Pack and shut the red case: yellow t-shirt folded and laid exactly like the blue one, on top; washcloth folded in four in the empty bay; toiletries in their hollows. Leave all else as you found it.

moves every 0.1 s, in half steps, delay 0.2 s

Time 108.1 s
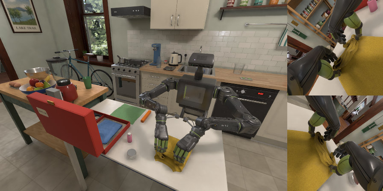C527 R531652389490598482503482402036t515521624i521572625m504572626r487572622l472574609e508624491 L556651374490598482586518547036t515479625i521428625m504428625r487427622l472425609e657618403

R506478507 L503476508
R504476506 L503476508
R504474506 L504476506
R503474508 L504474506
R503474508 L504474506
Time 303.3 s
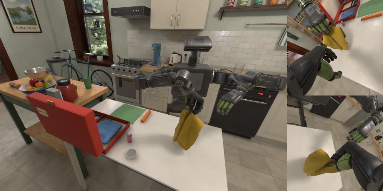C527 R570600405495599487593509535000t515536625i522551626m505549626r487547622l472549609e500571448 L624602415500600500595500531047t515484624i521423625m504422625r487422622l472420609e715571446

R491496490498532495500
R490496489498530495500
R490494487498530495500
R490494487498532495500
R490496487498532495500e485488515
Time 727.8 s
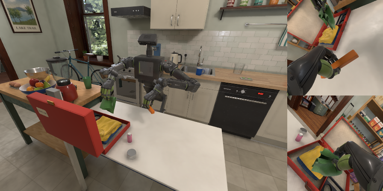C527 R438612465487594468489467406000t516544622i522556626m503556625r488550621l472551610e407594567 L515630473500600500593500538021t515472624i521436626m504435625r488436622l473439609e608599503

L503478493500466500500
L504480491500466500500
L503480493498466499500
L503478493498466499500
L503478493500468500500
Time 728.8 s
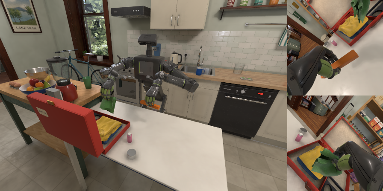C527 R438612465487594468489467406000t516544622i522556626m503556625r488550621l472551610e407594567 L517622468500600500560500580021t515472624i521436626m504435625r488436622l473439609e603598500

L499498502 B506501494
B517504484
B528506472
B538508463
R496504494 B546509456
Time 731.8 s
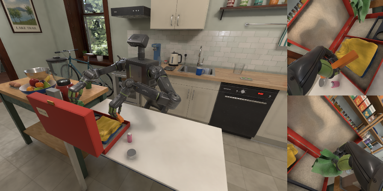C527 R382612454478594474461467414000t516544622i522556626m503556625r488550621l472551610e384594560 L459622433500600500582500558021t515472624i521436626m504436625r487436621l473439609e551598436

R493510460497494497500
R491508461497494497500
R491508461497496497500
R493508462497496497500
R493508462497496497500
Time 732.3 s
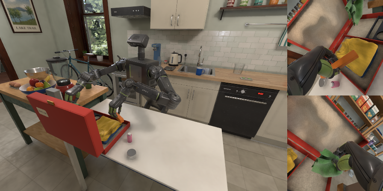C527 R381615444482594471463467413000t516544622i522556626m503556625r488550621l472551610e387594554 L459622432500600500582500558021t515472624i521436626m504436625r487436621l473439609e551598436

R492506464497496497500
R493508462497494497500
R492508464495494498500
R494512473496498498500
R496516485
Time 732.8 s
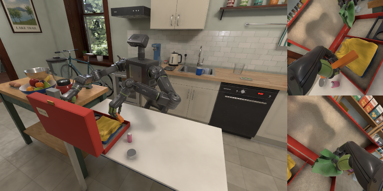C527 R379618433487594469466466412000t516544622i522556626m503556625r488550621l472551610e392594546 L459622433500600500582500558021t515472624i521436626m504436625r487436621l473439609e551598436

R498518490
R496516489
R496516489
R496518489
R499518488
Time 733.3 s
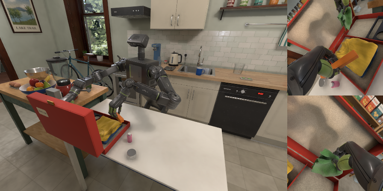C527 R378623428487594468466466412000t516544622i522556626m503556625r488550621l472551610e395595541 L459622433500600500582500558021t515472624i521436626m504436625r487436621l473439609e551598436

R498518490
R498514499
R499510506
R500508511
R500510509
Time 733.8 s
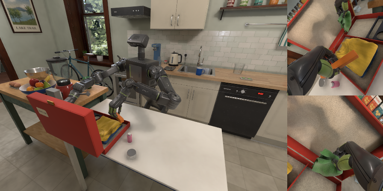C527 R377628425487594468467466412000t516544622i522556626m503556625r488550621l472551610e398596538 L459622432500600500582500558021t515472624i521436626m504436625r487436621l473439609e551598436

R500510509 Li499511496
R502510510
R502510510
R500510509
R500508511e495500507
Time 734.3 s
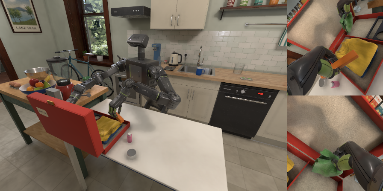C527 R377631427487594468467466412000t516544622i522556626m503556625r488550621l472551610e397599540 L459622433500600500582500558021t515472624i521436625m504436625r487436621l473439609e551598436

R501508513
R501508513
R501510513
R500508515
R500508515
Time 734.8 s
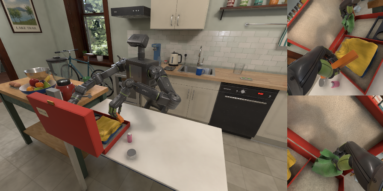C527 R377634429487594468467466412000t516544622i522556626m503556625r488550621l472551610e396600542 L459622433500600500582500558021t515472624i521436625m504436625r487436621l473439609e551598436

R501508513
R501508513
R498508514
R500510515
R501508513
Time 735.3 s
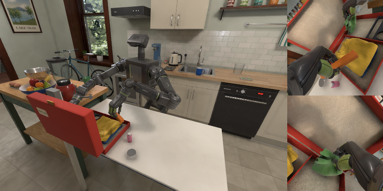C527 R377637432487594468467466412000t516544622i522556626m503556625r488550621l472551610e395602545 L459622433500600500582500558021t515472624i521436625m504436625r487436621l473439609e551598436

R501508513
R501506513
R501508513
R501508513
R501508513
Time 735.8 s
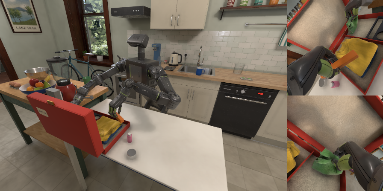C527 R377640435487594468467466412000t516544622i522556626m503556625r488550621l472551610e394605548 L459622433500600500582500558021t515472624i521436625m504436625r487436621l473439609e551598436

R501506513
R501508513
R501508513
R501508513
hold
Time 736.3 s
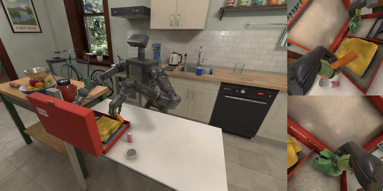C527 R377643438487594468467466412000t516544622i522556626m503556625r488550621l472551610e393607551 L459622433500600500582500558021t515472624i521436625m504436625r487436621l473439609e551598436

hold
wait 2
R501502507
R503506512
R503508514
R503508514
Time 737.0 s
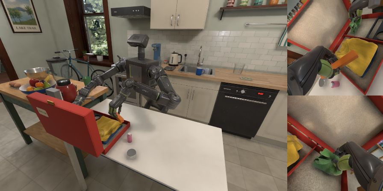C527 R377644439487594468467466412000t516544622i522556626m503556625r488550621l472551610e393608553 L459622433500600500582500558021t515472624i521436625m504436625r487436621l473439609e551598436

R503508512
R503508512
R503508512
R501508513
R501508512 Li500511497m501502500r501501500
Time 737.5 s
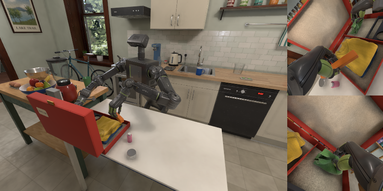C527 R378647442487594468467466412000t516544622i522556626m503556625r488550621l472551610e392610556 L459622433500600500582500558021t515472624i521436625m504436625r487436621l473439609e551598436

R502508510501500498500
R502508510503500499500
R502508510
R504508511503500499500
R501508512
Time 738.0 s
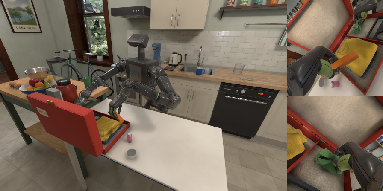C527 R379650445488594469466467412000t516544622i522556626m503556625r488550621l472551610e392612558 L459622433500600500582500558021t515472624i521436625m505435626r488435622l473439609e551598436

R501508512503500499500
R502508510
R503510508503500499500
R501510507503500497500
R502508505503500497500
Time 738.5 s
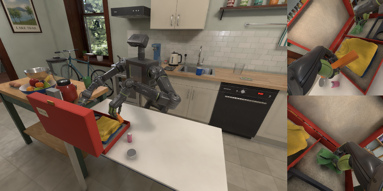C527 R379653447488595471466469411000t516544622i522556626m503556625r488550621l472551610e392613559 L459622433500600500582500558021t515472624i521436625m505435626r488435622l473439609e551598436

R502508505504500500500
R502510505504500500500
R500508504503500497500
R500504504 Lt502483496m500504499r500503499
hold
